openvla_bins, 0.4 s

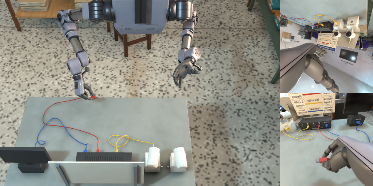R -289 26 1841, 60 53 60, -31 85 -44, 1, tips 14 35 124, 21 56 126, 5 45 63, -12 43 56, -28 40 51. L 258 -76 1626, 13 40 -91, 81 -57 -14, 96, tips 15 12 123, 26 -105 124, 5 -106 125, -16 -106 122, -40 -102 103. Base. Camera 1605, 1 -59 -81

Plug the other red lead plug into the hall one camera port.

128 128 128 128 128 128 1 128 128 128 128 128 128 128 128 128 128 128 128 128 128 128 128 128 128 128 128 128 255 128 128 128 128 128 128 128 128 128 128 128 128 128 128 128 130 206 138
